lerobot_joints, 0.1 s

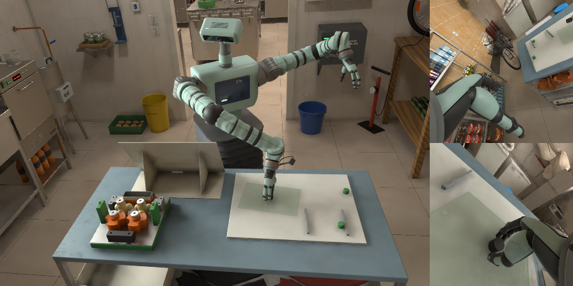R joints 95 17 -109 63 -133 89 -84, 580 -63 28, -1 0 -100, 66 -75 0, 33, tips 13 16 104, 20 61 105, 6 63 105. L joints -30 92 62 111 123 -95 46, 360 472 329, 0 0 -100, -100 0 0, 81, tips 13 10 103, 18 -89 104, 3 -89 105. Torso joints 300. Base. Camera 1573 -611 1003, -81 27 -53, 36 93 -9
{"right_j1.pos": 95.2, "right_j2.pos": 16.7, "right_j3.pos": -108.9, "right_j4.pos": 62.5, "right_j5.pos": -133.3, "right_j6.pos": 89.4, "right_j7.pos": -84.4, "right_grip.pos": 41, "right_thumb_x.pos": 12.7, "right_thumb_y.pos": 16.2, "right_thumb_z.pos": 104.1, "right_index_x.pos": 19.9, "right_index_y.pos": 60.9, "right_index_z.pos": 105.4, "right_middle_x.pos": 5.5, "right_middle_y.pos": 62.9, "right_middle_z.pos": 104.9, "left_j1.pos": -30.1, "left_j2.pos": 92.1, "left_j3.pos": 61.7, "left_j4.pos": 111.4, "left_j5.pos": 123.2, "left_j6.pos": -95.1, "left_j7.pos": 46.0, "left_grip.pos": 100, "left_thumb_x.pos": 12.7, "left_thumb_y.pos": 10.3, "left_thumb_z.pos": 103.3, "left_index_x.pos": 17.8, "left_index_y.pos": -89.0, "left_index_z.pos": 104.3, "left_middle_x.pos": 3.4, "left_middle_y.pos": -89.5, "left_middle_z.pos": 105.3, "t1.pos": 300.1, "forward.pos": 0.0, "left.pos": 0.0, "turn_left.pos": 0.0}

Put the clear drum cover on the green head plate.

{"right_j1.pos": 95.2, "right_j2.pos": 16.7, "right_j3.pos": -108.9, "right_j4.pos": 62.6, "right_j5.pos": -133.3, "right_j6.pos": 89.4, "right_j7.pos": -84.4, "right_grip.pos": 30, "right_thumb_x.pos": 12.7, "right_thumb_y.pos": 20.4, "right_thumb_z.pos": 104.1, "right_index_x.pos": 19.9, "right_index_y.pos": 55.4, "right_index_z.pos": 105.0, "right_middle_x.pos": 5.5, "right_middle_y.pos": 58.8, "right_middle_z.pos": 104.9, "left_j1.pos": -30.1, "left_j2.pos": 92.1, "left_j3.pos": 61.7, "left_j4.pos": 111.4, "left_j5.pos": 123.2, "left_j6.pos": -95.1, "left_j7.pos": 46.0, "left_grip.pos": 100, "left_thumb_x.pos": 12.7, "left_thumb_y.pos": 10.2, "left_thumb_z.pos": 103.3, "left_index_x.pos": 17.8, "left_index_y.pos": -89.0, "left_index_z.pos": 104.3, "left_middle_x.pos": 3.4, "left_middle_y.pos": -89.4, "left_middle_z.pos": 105.3, "t1.pos": 300.1, "forward.pos": 0.1, "left.pos": 0.1, "turn_left.pos": 0.0}
